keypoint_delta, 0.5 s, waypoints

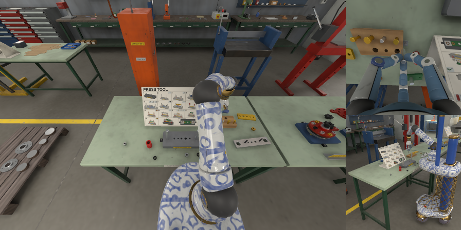R 314 621 546, 1 100 1, -89 0 46, 6, tips 0 -10 146, 9 5 146, -10 6 147. Base. Head 0 50. Camera 1604, 0 76 65, 100 0 0

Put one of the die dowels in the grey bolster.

R387505447511500492487500502t500522486i474485479m528483477 B500500500 E499500
